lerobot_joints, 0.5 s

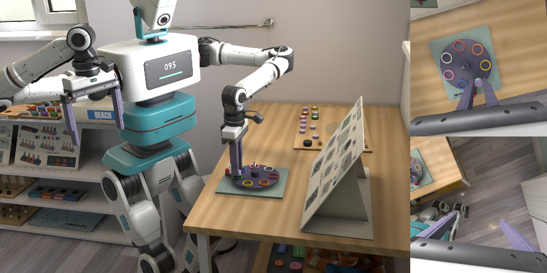R joints 171 83 -132 128 -58 115 -132, 262 -359 304, 0 0 -100, 0 -100 0, 128. L joints 87 24 -98 109 -95 82 -71, 382 54 59, 0 0 -100, 40 -92 0, 24. Torso joints 334. Base. Camera 1287 -889 748, -68 61 -40, 69 72 -7
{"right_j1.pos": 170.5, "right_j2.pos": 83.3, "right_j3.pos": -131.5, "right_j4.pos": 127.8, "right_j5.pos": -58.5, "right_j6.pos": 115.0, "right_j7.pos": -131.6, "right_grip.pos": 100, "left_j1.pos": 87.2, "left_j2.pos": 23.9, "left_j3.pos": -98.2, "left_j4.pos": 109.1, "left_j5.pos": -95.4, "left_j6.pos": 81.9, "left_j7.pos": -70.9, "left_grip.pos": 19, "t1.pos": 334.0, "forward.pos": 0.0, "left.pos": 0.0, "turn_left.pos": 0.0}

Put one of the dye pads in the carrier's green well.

{"right_j1.pos": 170.5, "right_j2.pos": 83.3, "right_j3.pos": -131.5, "right_j4.pos": 127.8, "right_j5.pos": -58.5, "right_j6.pos": 115.0, "right_j7.pos": -131.6, "right_grip.pos": 100, "left_j1.pos": 86.2, "left_j2.pos": 23.8, "left_j3.pos": -99.0, "left_j4.pos": 108.8, "left_j5.pos": -96.6, "left_j6.pos": 81.1, "left_j7.pos": -70.8, "left_grip.pos": 12, "t1.pos": 334.0, "forward.pos": 0.0, "left.pos": 0.0, "turn_left.pos": 0.0}
